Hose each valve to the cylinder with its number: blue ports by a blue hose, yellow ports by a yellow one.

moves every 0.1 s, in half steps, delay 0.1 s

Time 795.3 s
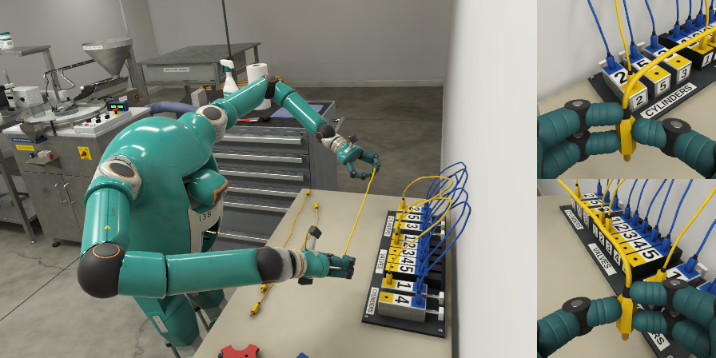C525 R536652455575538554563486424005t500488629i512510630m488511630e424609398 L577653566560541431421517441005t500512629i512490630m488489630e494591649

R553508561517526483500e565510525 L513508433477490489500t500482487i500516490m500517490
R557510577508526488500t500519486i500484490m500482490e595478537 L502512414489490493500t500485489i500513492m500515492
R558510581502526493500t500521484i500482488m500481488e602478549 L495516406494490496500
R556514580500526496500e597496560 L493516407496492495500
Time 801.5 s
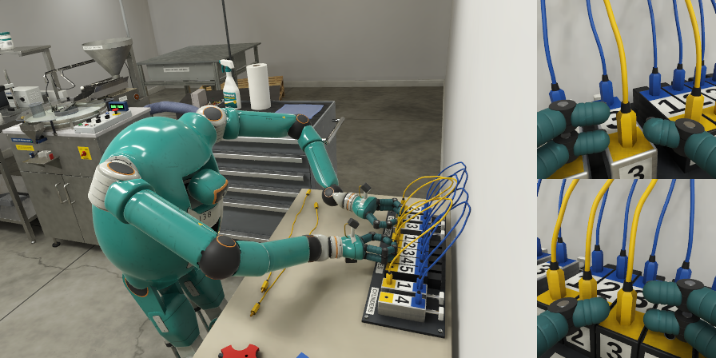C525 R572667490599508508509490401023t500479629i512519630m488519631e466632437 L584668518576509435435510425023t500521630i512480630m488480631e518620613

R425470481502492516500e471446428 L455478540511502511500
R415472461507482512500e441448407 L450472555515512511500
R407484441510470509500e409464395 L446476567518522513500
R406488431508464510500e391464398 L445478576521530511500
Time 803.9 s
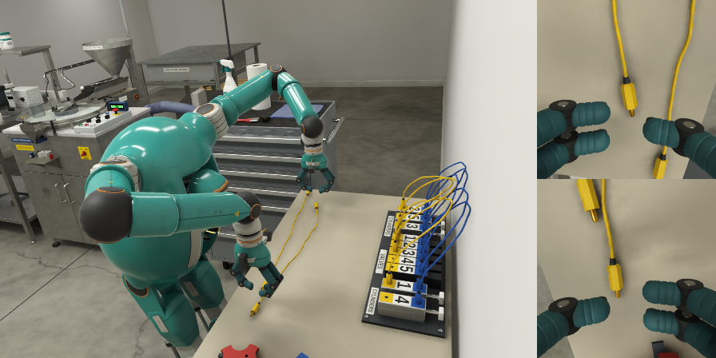C525 R482668451500600500590500456023t500479629i512519630m488519631e431582402 L528668576500600500403500526023t500520630i512481630m488481631e501580639

R500500500500500500500
hold
hold
R497514503497498503500 L499512498503494501500
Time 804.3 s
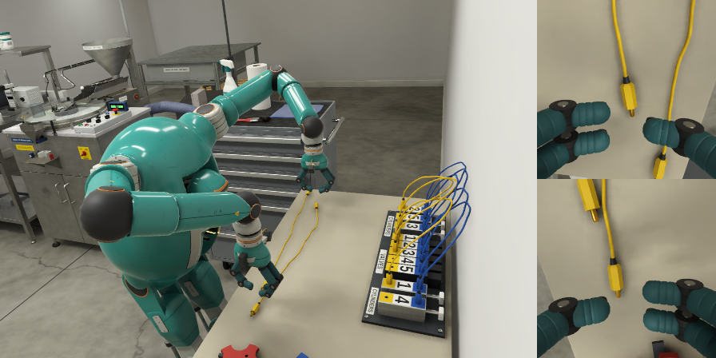C525 R482668451500600500590500456023t500479629i512519630m488519631e431582403 L528668576500600500403500526023t500520630i512481630m488481631e501580639

R494530507495496504500 L497526497504486500500
R490548508491494505500 L497544497508478499500
R488556509489492504500 L499552496510474498500
R492550507493494503500 L499552496508478499500
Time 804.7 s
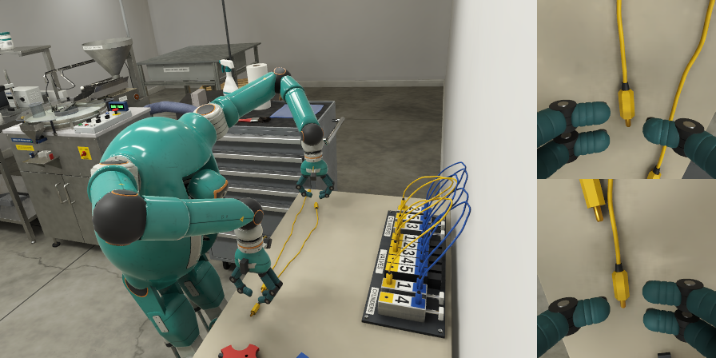C525 R480676452497600495591500459023t500479629i512519630m488519631e435584404 L527675575500600505401500514023t500520630i512481630m488481631e505582636

R495538504496498501500 L499542496506484500500e521512477
R498530501 L497534499
R498526501 L499526498
R498522501 L500524500
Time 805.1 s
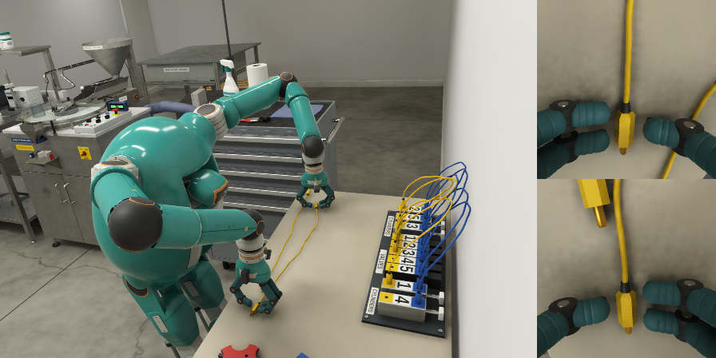C525 R479683453496600492592500461023t500479629i512519630m488519631e440589405 L527683575500600509400500504023t500520630i512481630m488481631e509586631

R500518500 L500520500
R500518500 L498520501
Rt500499501i500502502
R500516500499498503500t500501501i500500502m500498500 L498518501501500502500i500499503
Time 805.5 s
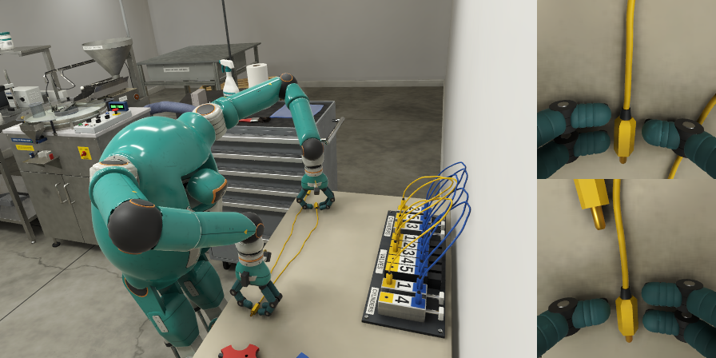C525 R479685453497600492592499461022t500480628i512518628m488519630e440590405 L527685575501600508400501504021t500520628i512481628m488481630e510587631

Rt500504500i500498501m500496499 Lt500500502i500499503m500500501
Rt500508498i500495500m500494498 Lt500497500i500501501m500503500
Rt500513494i500490497m500489495 Lt500490496i500507498m500509497
Rt500517491i500485495m500485493 Lt500483491i500513495m500514493
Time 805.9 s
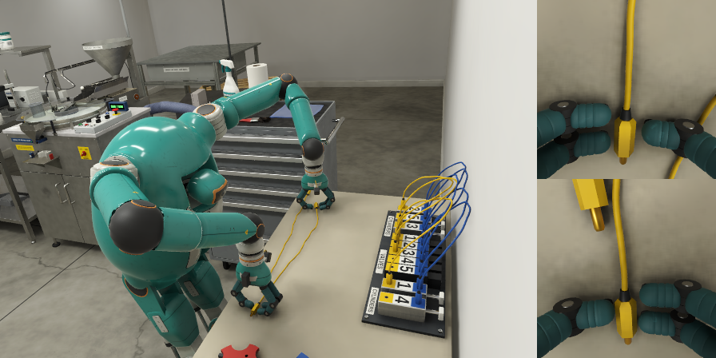C525 R479685453497600492592499461013t500485626i512516626m488515628e441591405 L527685575501600508400500504019t500518627i512482628m488482629e510587631

Rt500514493 Lt500482491i500515495m500515493
Rt500514493i500488497m500486495 Lm500513495
R494510500t500514493i500487497 Lt500486494
R494510500t500515492i500486496m500485494 L497510503t500486493i500513497m500514495
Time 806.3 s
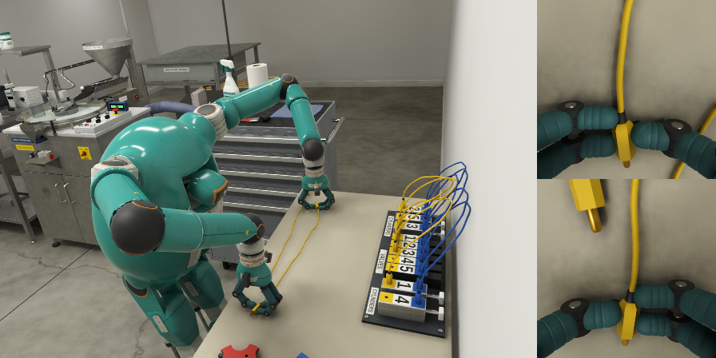C525 R480685453498600492592499461007t500488625i512513626m488513627e441591405 L528686574501600508400501503008t500511624i512487625m488486627e510587631

R494502500m500484493 L497502503t500485492m500515494
R494492500 L497494503i500514496
R498484501t500516490i500485493m500483491 L496484501t500484490i500515494m500516492
R501476504t500518489i500484492m500483491 L497476497t500483489i500515492m500517491
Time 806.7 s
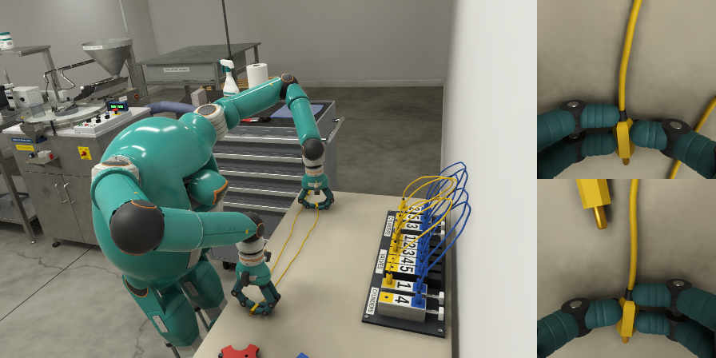C525 R479684453496600492592500461006t500488627i512512628m488512629e440591405 L527685575500600509400500504007t500511626i512488628m488487629e510587631

R503472507t500516490i500486493m500485492 L499472492t500485491i500513493m500515493
R504472509t500513492i500488494m500487494e502478506 L500474489t500488493i500511495m500513494
R506474511t500514492i500488494 L500476489m500513494
R504480511 L498478490t500487492
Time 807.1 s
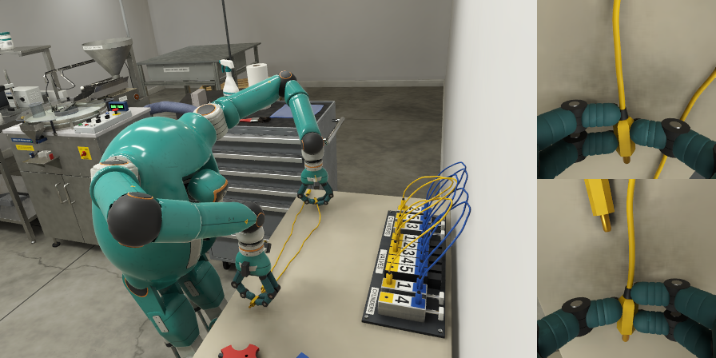C525 R480679454497600492592500461006t500488628i512511629m488512629e440587406 L527679573500600509400500504006t500511627i512488629m488487630e509585631

R501490508 L498488494
hold
R500502500
hold
R502500499502502499500 L502500499498500501500
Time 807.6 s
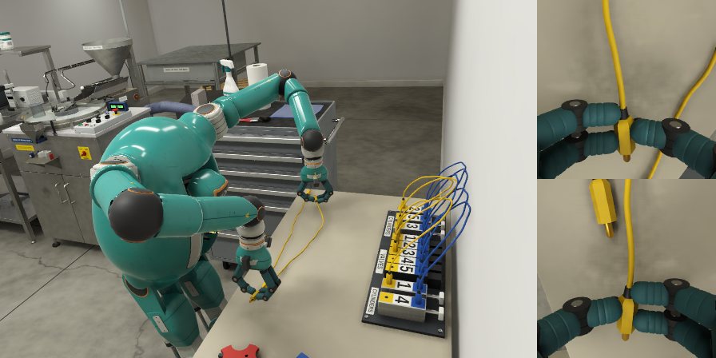C525 R480676455496600492592500461005t500489629i512511630m488512630e441585407 L527676572500600509400500504006t500511628i512488630m488488629e509583631

R507492495507506497500 L507492497492500501500
R514482491517510494500 L513480495483498500500
R524470485530516489500 L524468489468500499500
R535460478538522481500 L536460482456502497500
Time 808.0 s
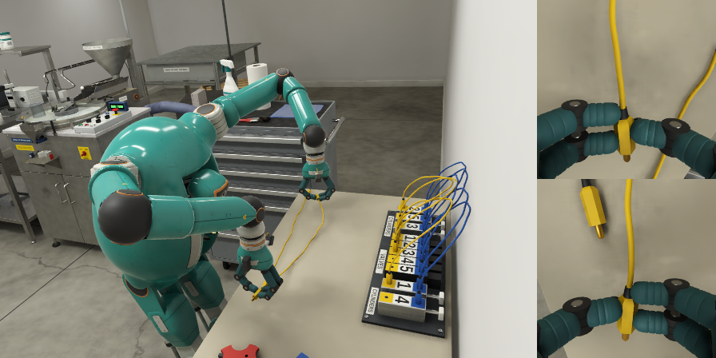C525 R483673455500600501590501456005t500489629i512511630m488512630e437585405 L529673571500600499400500503006t500511628i512488630m488488629e507583634

R543456473540524474500 L545456477449502496500
R548458469542524469500 L548456469447504494500
R552462468540524466500 L552460463448504494500t500486491i500512493m500513493
R553464465538526464500t500515489i500486492m500485492 L553464459452502497500
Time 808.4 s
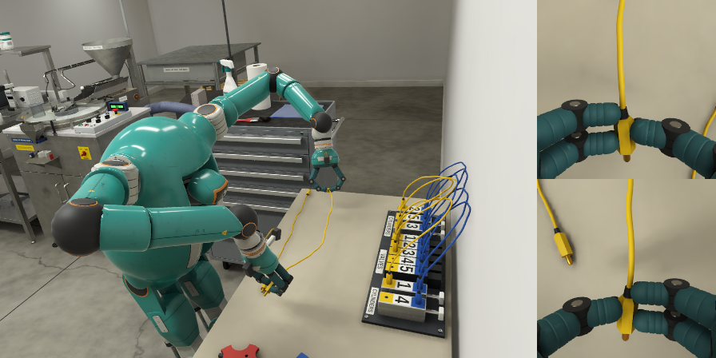C525 R493664450521593529581500441005t500489629i512511630m488512630e420585399 L539664564502592462400504505006t500511628i512488630m488488629e499582643

R555470464535526461500 L553470454457498499500t500484489i500514492m500515492e512508491
R557474464531528458500t500515490i500487493m500486493 L553474448461494500500t500485490e522516483
R559478463529530457500t500516489i500486492m500485492 L553478442465490498500t500486491i500512494m500513494e525526482
R561480462524530457500t500518488i500485491m500483491 L548486439467486497500t500485490i500513493m500514493e525530482
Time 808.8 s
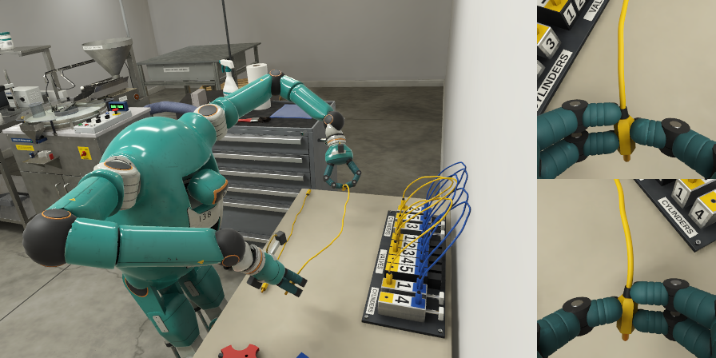C525 R506657443554573543566496425005t500489629i512511630m488511630e408587396 L550657552504576435400505501006t500511628i512488630m488488630e500585642

R562486460521534458500t500520485i500483489m500482489 L545488438467482491500i500512493e522528483
R562490462519536459500t500521484i500482488m500481488 L545492438465480486500t500484489i500514492m500515492e517542489
R564492465516538458500e530516499 L541496440462482474500t500482487i500516491m500517491e510568498
R565496467513538461500e548512503 L536504442461484464500t500480485i500518489m500519489
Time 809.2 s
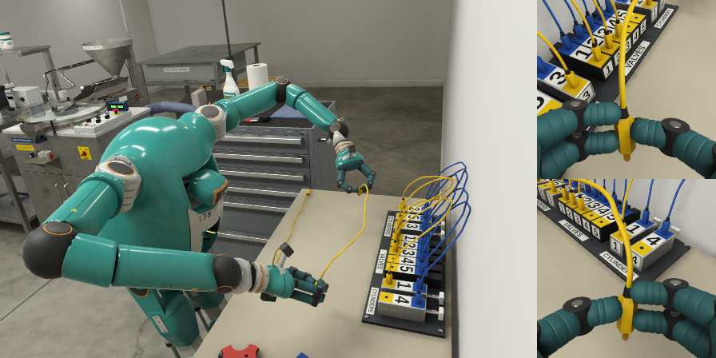C525 R520653435582545535543492410005t500489629i512511630m488511630e407593395 L561654537518556419402512486006t500511628i512488630m488488630e505592639

R566496475507538467500e560514507 L524506433462480457500
R561502492501534474500t500519486i500483490m500482490e571520512 L513512422463474454500
R554508512498524484500t500521483i500482488m500480488 L499514413466468460500
R545516530500514489500 L488518406469462469500e498646432
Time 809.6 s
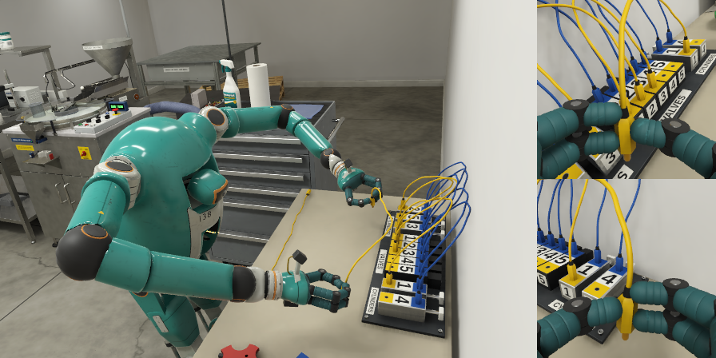C525 R533652431596525516519490402005t500489629i512511631m488511630e419596397 L566654523541526413411533468006t500511629i512489630m488488630e506617637

R540512538501508491500t500519486i500484490m500482490 L482508400471460485500
R538516539500504494500t500516489i500486492m500485492 L479512399475460503500
R537514537500504494500 L480508396478458517500t500482487i500516491m500517491
R536514533502504493500 L483510397485456527500t500483488i500514491m500516491
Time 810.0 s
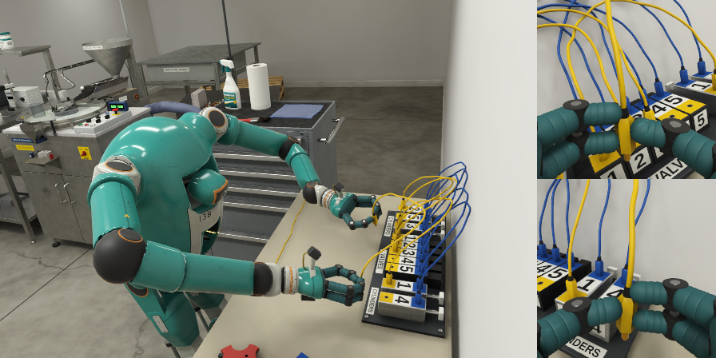C525 R543655439598518509511489401005t500489629i512510631m488511631e432602400 L563656500569502428431529434006t500511629i512489630m488488630e508642618

R536514527502504493500 L488510406489454528500t500481486i500516490m500518490
R533516520499502492500 L497514418493452522500t500479484i500518488m500519488
R531516514499502492500 L510518441496450512500t500481486i500516490m500518490
R529514508500502494500 L520518463496450501500t500479484i500518488m500519488
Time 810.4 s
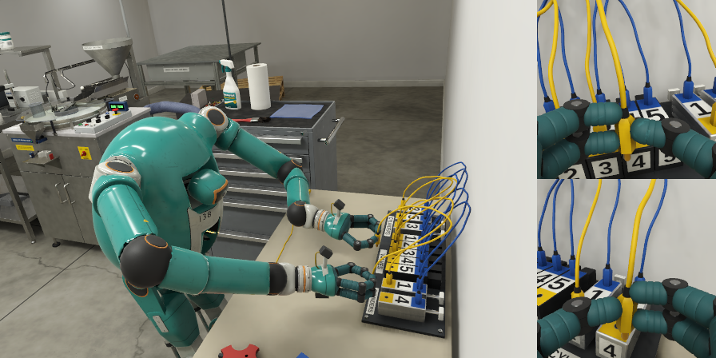C525 R551658444599512506508489401005t500488629i512510631m488511631e440609405 L562659481589512456454513412006t500511629i512489631m488488630e507653586

R524510508500502496500 L522516479496460495500t500481486i500516490m500518490
R517510506500502496500 L517510487498472494500t500479484i500518488m500519488
R510506503 L509504495499484496500t500480485i500517489m500519489
Lt500483488i500515491m500516491
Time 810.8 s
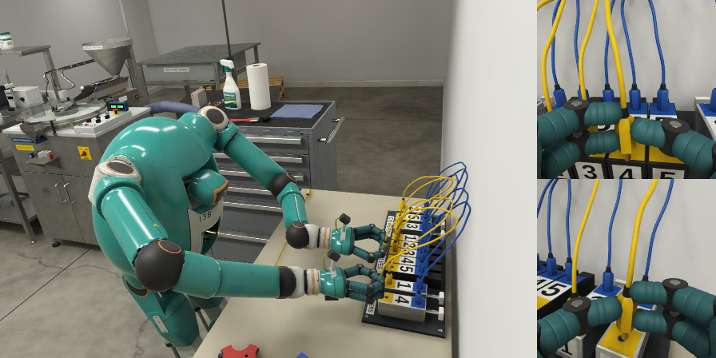C525 R556661445600509505506489401005t500488629i512510631m488511631e445614408 L567662477598509481480512403005t500511629i512489631m488488630e501655564

Lt500484489i500513492m500514492
L501502502
hold
hold
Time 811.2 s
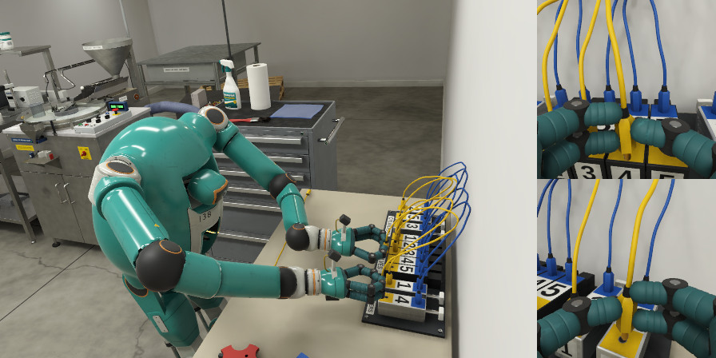C525 R556661445600508505506489401005t500488629i512510631m488511631e445614408 L567661477598508482481512403006t500511629i512489631m488488631e501655562

hold
R500498500
hold
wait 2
R504508500501500497500 L508502499
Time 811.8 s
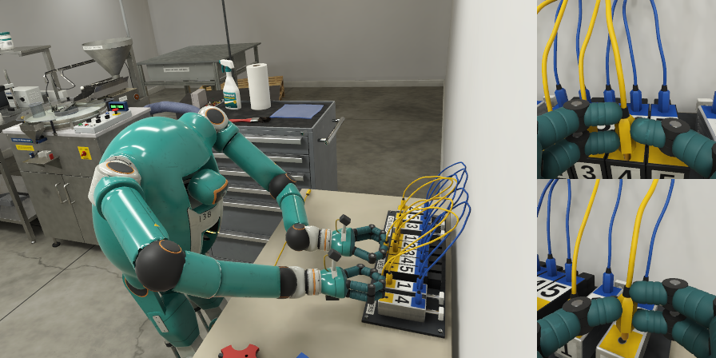C525 R556660445600508505506489401005t500488629i512510631m488511631e445614408 L567662477598508482481512403006t500511629i512489631m488488631e501655562

R509514501e509512507 L516504498
R509518501501500497500e510514509 L518506497
R507516502500498496500e507516508 L516504496
R504510500 L509500496
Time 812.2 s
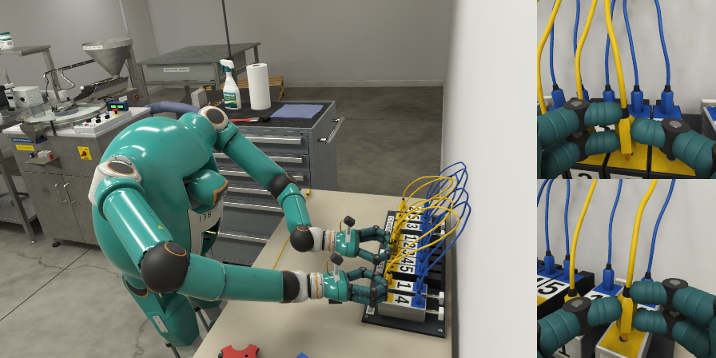C525 R558663445600506505506489401005t500488629i512510631m488511631e447616409 L570663477598508482481512403006t500511629i512489631m488488631e501655562

L504502499
R500500500
hold
hold
hold
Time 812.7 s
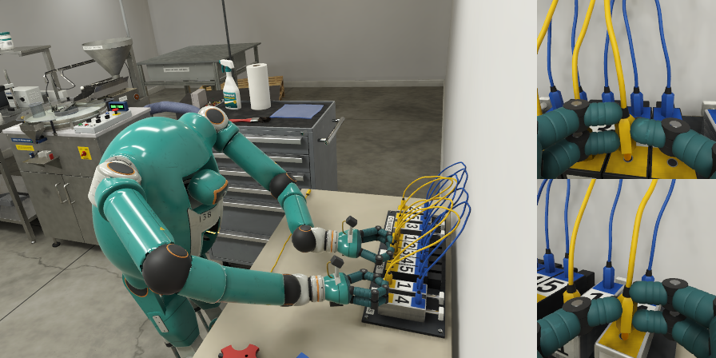C525 R558664445600505505506489401005t500488629i512510631m488511631e447618410 L571663477598508482481512403006t500511629i512489631m488488631e501654561

hold
L500498500
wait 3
R503502501 L502504499
R507502502 L504506499499500498500
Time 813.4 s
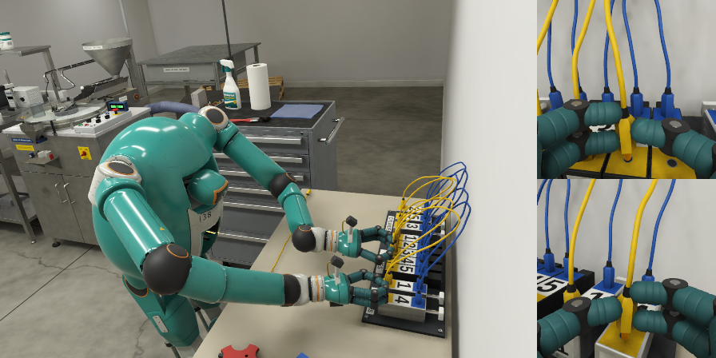C525 R558664445600505505506489401005t500488629i512510631m488511631e447618410 L571663477598508482481512403006t500511629i512489631m488488631e501654561

R507504502501500502500 L504508499
R506506500 L504506499
R504506499 L504506499
R500510500 L502508499
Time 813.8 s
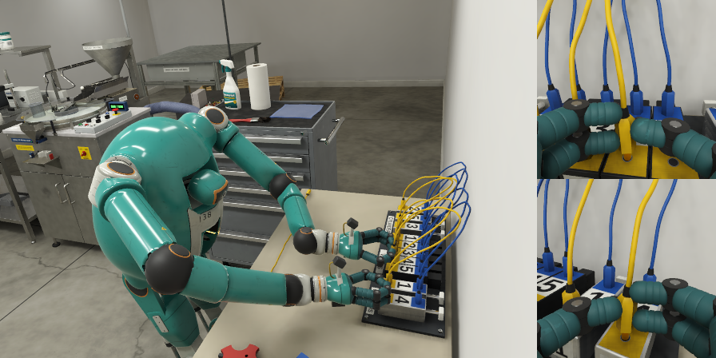C525 R559665446600506505506489401005t500488629i512510631m488511631e448618411 L572664476598507482481511403006t500511629i512489631m488488631e501654560

R500512500t500518487i500485490m500483491 L502510499i500514491m500515491
R502514499t500520485i500483489m500482489 L502510499i500514492m500515492e502496499
Rt500522483i500481487m500480488 L502510499t500482488i500515491m500516491
Lt500481485i500516489m500518489
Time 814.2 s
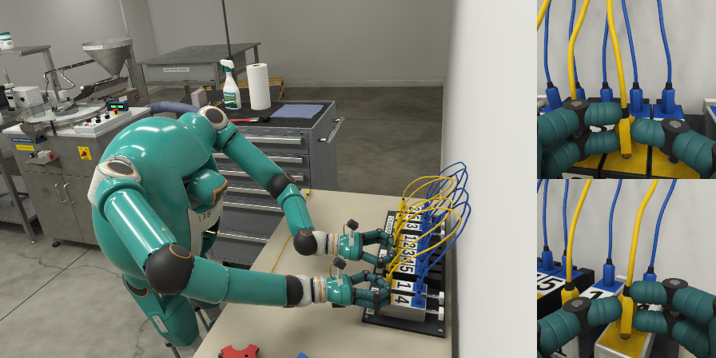C525 R559665446600506505506489401005t500488629i512510631m488511631e448619411 L572665476598507482481511403006t500511629i512489631m488488631e501654560

Lt500479483i500518488m500519488
Lm500520488
hold
R497512499 L502510499
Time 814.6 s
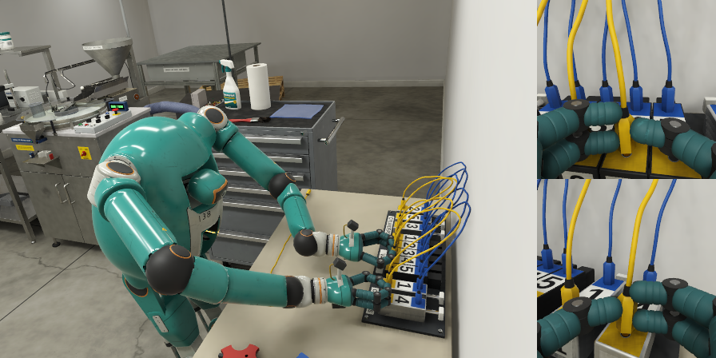C525 R559666446600506505506489401005t500489629i512510631m488511631e448619411 L572665476598507482481512403005t500511629i512489631m488488631e501654560

R496516500 L500514500
R496520500 L501518502
R496526500 L503522501
R496530500 L502526499
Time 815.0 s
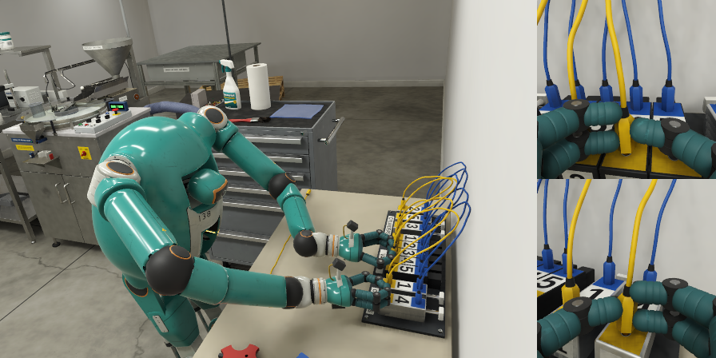C525 R559666446600505505506489401005t500489630i512510631m488511631e448620412 L572666476598507481481511403005t500511629i512489631m488488631e501654560

R497532499 L503530501
R497536499 L503532501
R497538499 L503528501
R497532499 L503530501
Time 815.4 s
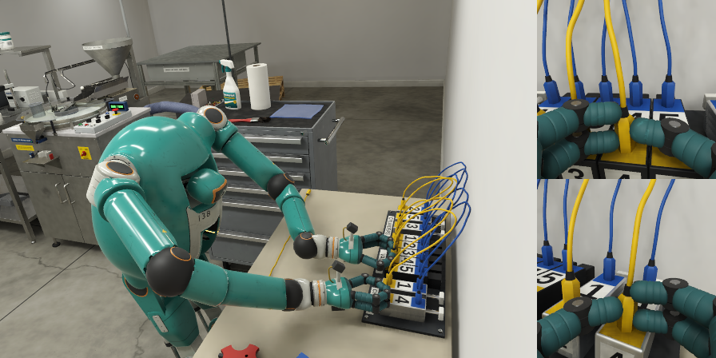C525 R559668446600504505506489401005t500489630i512511632m488511631e448622412 L572667476598506481481511403005t500511629i512488631m488488631e500654559

L503528501
R497526499 L503524501
R497520499 L503516501
R497512499500500504500 L503510501
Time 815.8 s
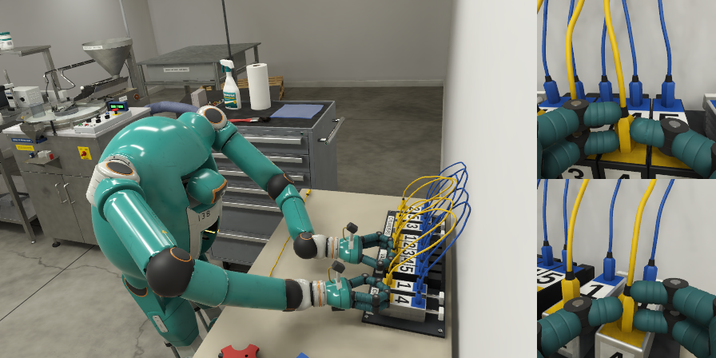C525 R559668446600504505505489401005t500489630i512511632m488511631e448622412 L572667476598506481481511403005t500511629i512488631m488488631e500654559

R497508499 L503506501
R497506499 L503504501
hold
hold
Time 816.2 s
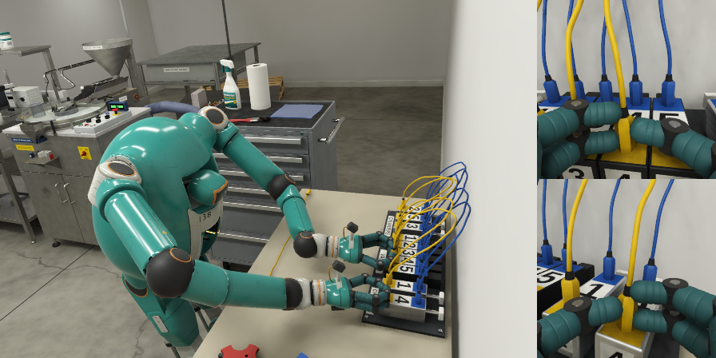C525 R559668446600506505506489401005t500489630i512511632m488511631e448621411 L572667476598507481481511403005t500511629i512488631m488488631e500655560

Rt500520484i500483488m500482488 Lt500481485i500517489m500518489
Rt500509493i500493494m500492494 Lt500491493i500507494m500508494
Rt500496498i500504498m500504498 Lt500504499i500496499m500497499
Rt500491500i500509499m500508499 Lt500509501i500492500m500493500
Rt500490500i500510500m500509500 Lt500510500i500491500m500492500
Ri500507501m500507501 Lt500509501
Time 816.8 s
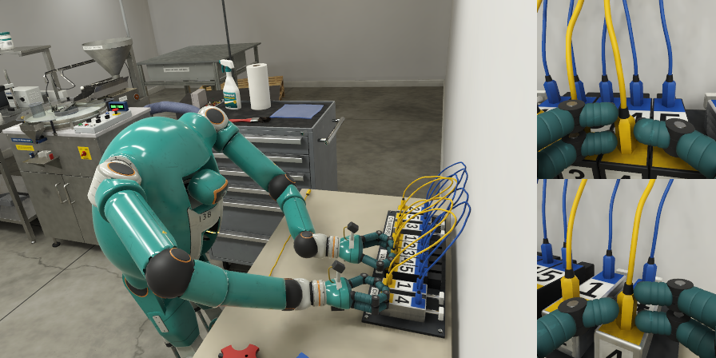C525 R559668446600506505506489401010t500486629i512513630m488513630e447621411 L572667477598507481481511403011t500514629i512486630m488486630e500655560

Rt500497500i500503500m500503500 Lt500503500i500498500
hold
R496504500t500501500i500499500m500499500 L492504501m500499501
R485502499 L475500503
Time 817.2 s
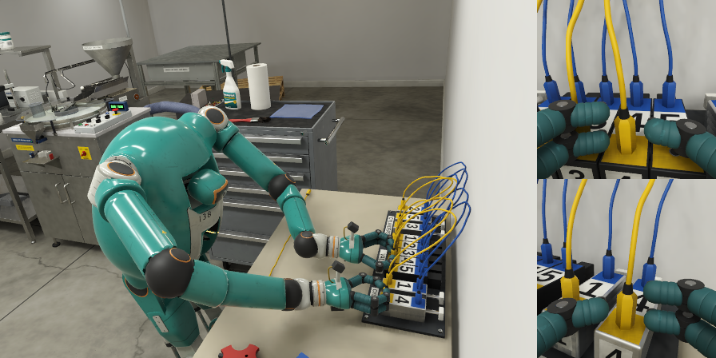C525 R559668446600506505506489401024t500479629i512520630m488520630e447621411 L572667477598507482481511403024t500521629i512480630m488480630e500655560

R470496499501500502500 L456490512501500504500e500512523
R457488499500500506500e476470477 L438478523504502509500m500501500e503514537
R449482502500496513500e470454471 L443474547503508503500e506518568
R440474505502488516500e458442467 L465482584501514485500e510520612
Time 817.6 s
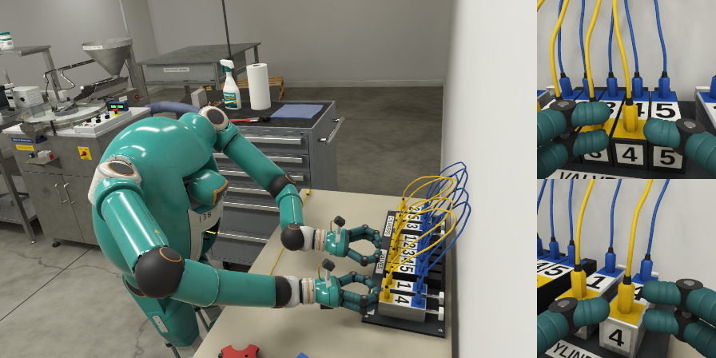C525 R553666445600508505506489401022t500480629i512519631m488519630e444618408 L563664479598510481480512403023t500521629i512481630m488480631e500657565

R437478513505478519500 L481494608504522471500e511512648
R438480521508468521500 L485496614508528465500e511490665
R438484528507462523500 L487496614515534467500
R436486528503462525500 L487494612523538470500
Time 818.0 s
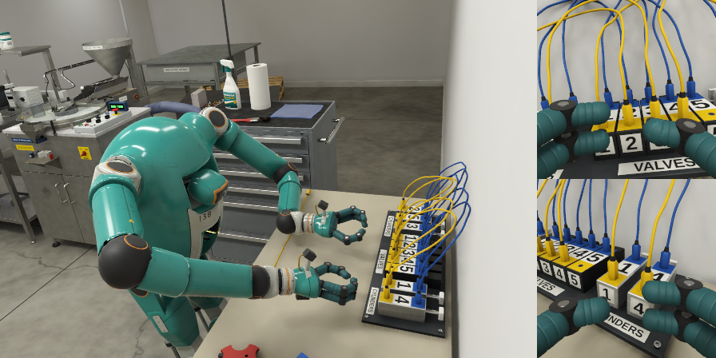C525 R537661449594523524526495403022t500480629i512519631m488519630e433605401 L557660503592492463465522409023t500521629i512481630m488481631e503658594

R438486528497462527500 L485492613531538474500
R440488529493462526500 L484492611538538477500e490386649
R444492527489466528500 L484492604545536483500
R443496526485466529500 L485492602551534487500
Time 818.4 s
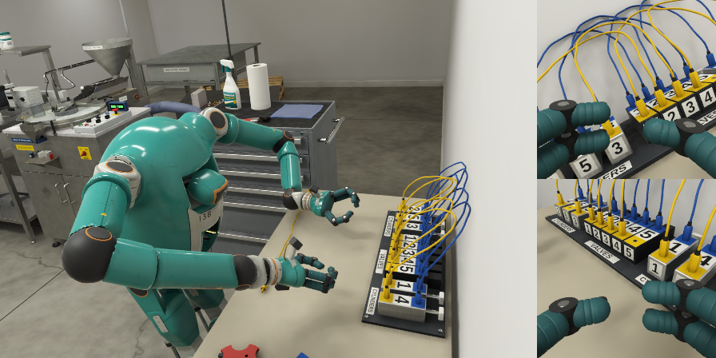C525 R523658456578541547552500414022t500480629i512519631m488519630e421598397 L552659526576490436448550431023t500521629i512481630m488481631e502640629

R449496528485466529500 L485492596552532491500
R450502525483468528500 L485492591552528497500
R452502527480470527500 L482492588555526503500
R454504526478470527500 L479494585556522507500
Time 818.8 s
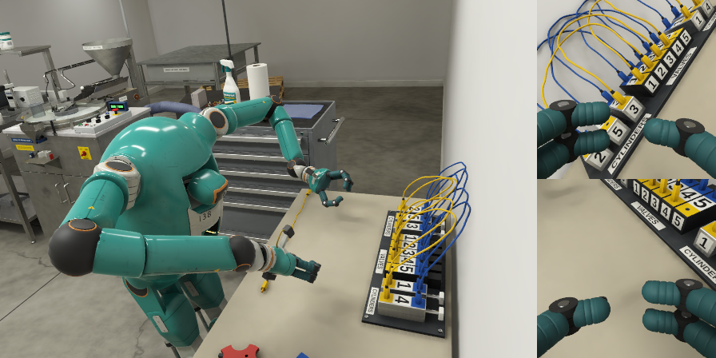C525 R511658461555561556570502429022t500480629i512519631m488519630e417593396 L548658547559516421439573469023t500521629i512481630m488481631e494610650

R458506524476470528500 L479494587557518510500
R460508524474472527500 L477498588556514517500
R467508519476478522500 L476498573546512519500
R477506513484486515500 L481500546530508517500
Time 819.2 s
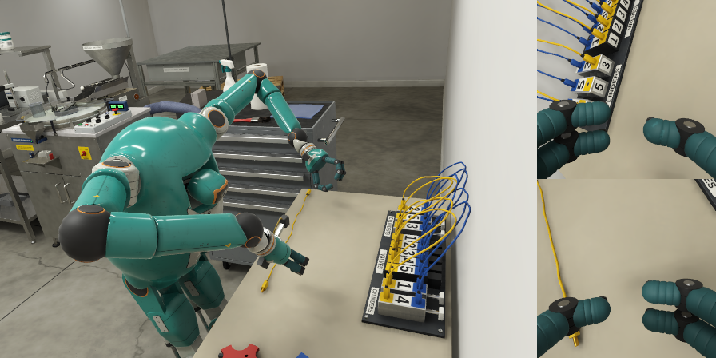C525 R501659466530580552583505445022t500480629i512519631m488519630e422588398 L543658566546553428431572508023t500521629i512481630m488481631e481585656

R486506508489492511500 L488504530521502511500
R489504506490494508500 L493504526518500508500
R490504508489494506500 L491504527516498509500
R488504509489492506500 L491502527516500509500
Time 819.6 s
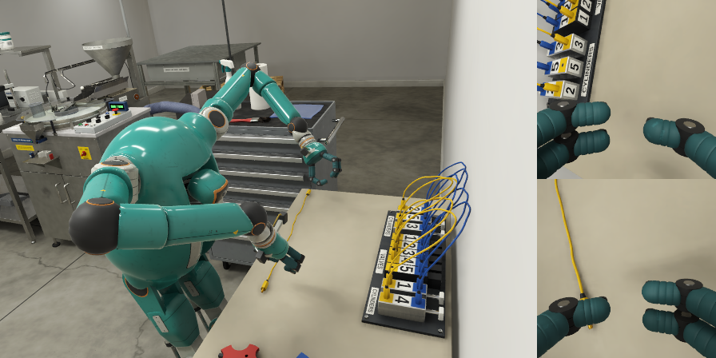C525 R497661467521586546586506450022t500480629i512519631m488519630e426586400 L540659574540567437425563520023t500521629i512481630m488481631e476578657

R486504509490492508500e519486510 L487502528517500511500
R479510512481488511500 L477506547529498519500e485470493
R470512518471482515500 L466514568542496531500e485470493
R465516522465480515500 L459522578545492539500
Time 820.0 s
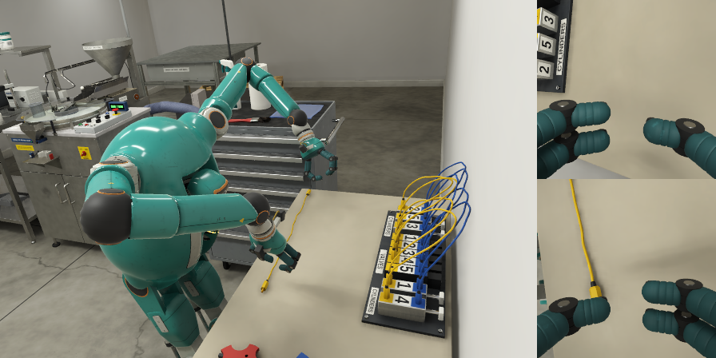C525 R493662469511593536590506456022t500480629i512519631m488519630e431583402 L536660583531582452418549530023t500521629i512481630m488481631e472573656

R467516521463482514500 L455522574545488539500
R471518519465486509500 L454526560544490537500
R474518516468490506500 L457528544542492533500
R483512511475494503500 L468524529534494523500
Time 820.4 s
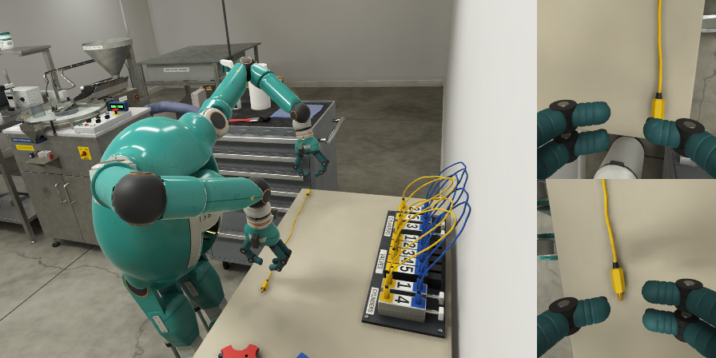C525 R486666472500599511594503466022t500480629i512519631m488519630e443579409 L526665599509598484407514534023t500521629i512481630m488481631e473573656

R488508507483496500500 L480516516526498514500
Re512488515 L489508506515500507500
R496502501498500501500
hold
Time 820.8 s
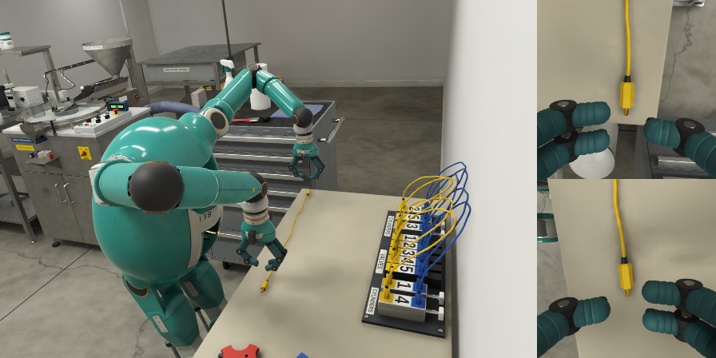C525 R484667473500600500595500468022t500480629i512519631m488519630e449576415 L522668603500600500406500533023t500521629i512481630m488481631e478580656

R500502500
R502502499 L500502500
R501514502498498501500 L499514498502500499500
R501528502494496502500 L497530497504500499500
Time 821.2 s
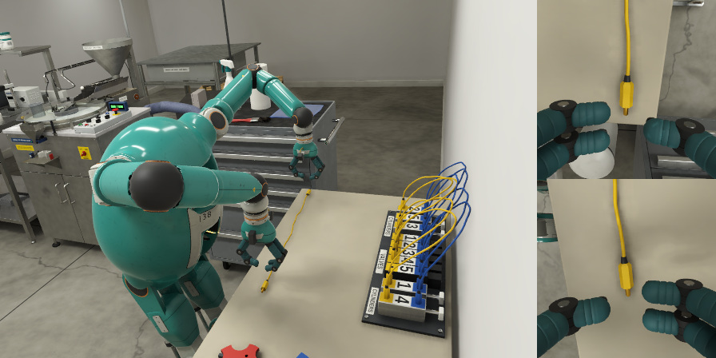C525 R484668473500600500595500468022t500480629i512519631m488519630e449576415 L522668603500600501406500533023t500521629i512481630m488481631e479580656

R501546504491494504500 L495546493508500499500
R501556504490494502500 L497556493510498498500
R499554503492496501500 L498552494509498496500
R501542502494498502500 L497540499
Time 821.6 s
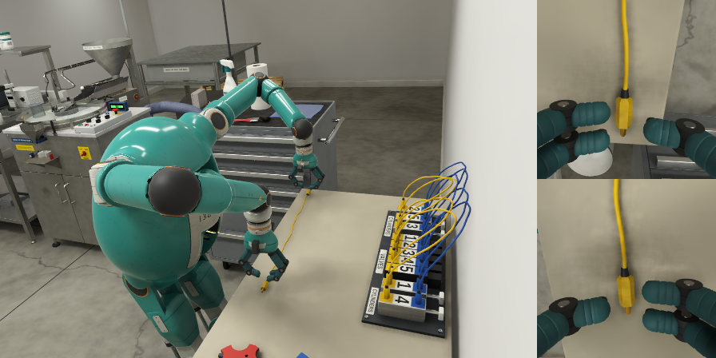C525 R484678474498600494596500472022t500480629i512519631m488519630e456581418 L521679601502600506405499533023t500521629i512481630m488481631e483588656

R500530500496498501500 L497530499
R498526501 L500526500
R500522500 L500522500
R500520500 L500520500
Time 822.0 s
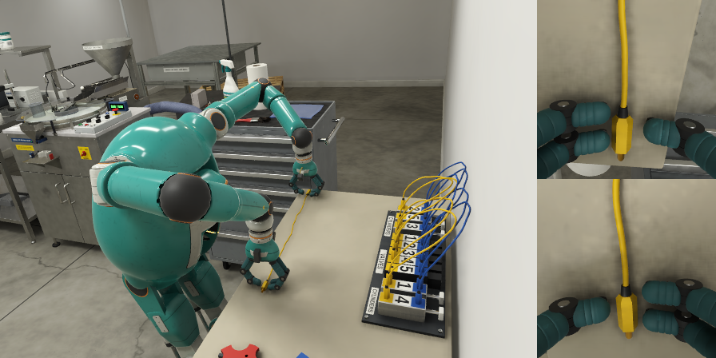C525 R484684474498600491596500473022t500480629i512518630m488519630e459586420 L521685601503600508405500533022t500520629i512481630m488481631e486594655

L498518501t500500501
R498516501i500502503 L498518501501500502500t500501501i500498502
Rt500498502i500502503 Lt500499501i500500501m500501500
Rt500500501i500501502m500499500 Lt500497500i500502501m500503499
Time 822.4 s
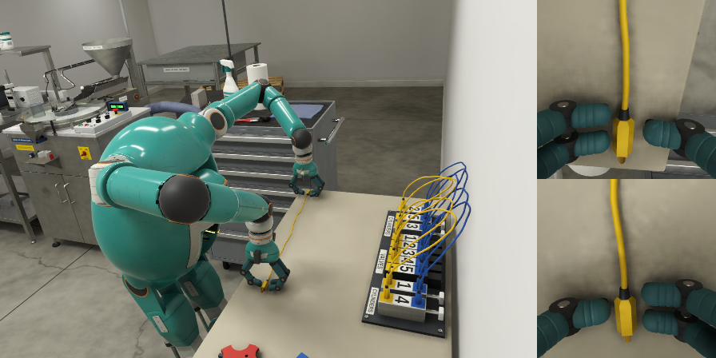C525 R484685474498600492596499473021t500480628i512518628m488519630e459587421 L521685601503600508405501533022t500520627i512481628m488481630e486595655

Rt500503500i500498501m500497499 Lt500494499i500505500m500506499
Rt500510497i500493499m500491497 Lt500488496i500510498m500510496
Rt500517492i500487496m500486494 Lt500483491i500515495m500515493
R497512499t500518491i500485495m500485493 Lt500484492i500513495m500514493
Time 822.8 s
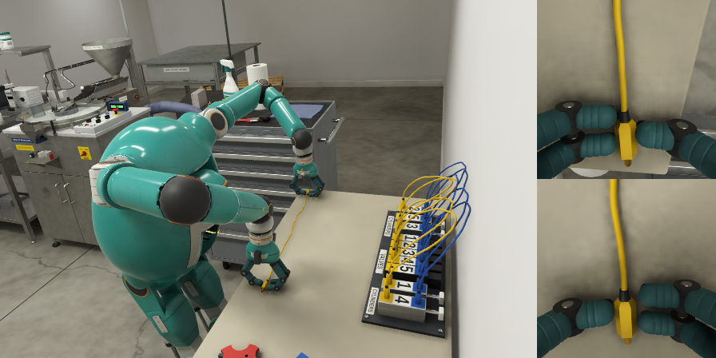C525 R484685474498600492596499473012t500485625i512515626m488514628e459587420 L522686601503600507405501532009t500513625i512487625m488487627e486595655

Rt500515492i500487496m500486494 Li500512496m500514494
Lt500486493i500513496
Rt500515492i500487496m500485494 L496510501t500485493m500515494
R496502500i500486495m500485493 L496502501t500485492i500514495
